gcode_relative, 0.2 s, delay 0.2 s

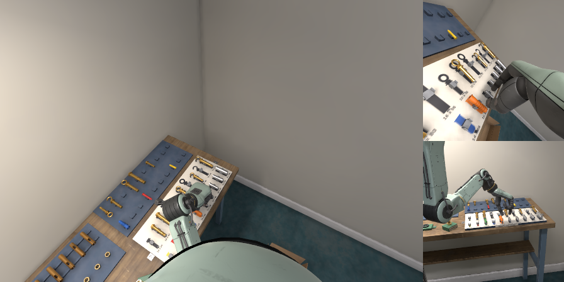R 444 169 75, 0 -11 -99, 99 -14 2, 11, tips 19 37 149, 20 83 152, 8 52 90, -13 48 80. Base. Camera 107 21 910, 63 18 -76, 27 -96 0

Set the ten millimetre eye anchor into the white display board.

G91 G1 X-11.2 Y37.1 Z4.9 A-1.6 B-0.3 C14.9 S8.9
M100 (index) 0.3 -0.9 -0.1
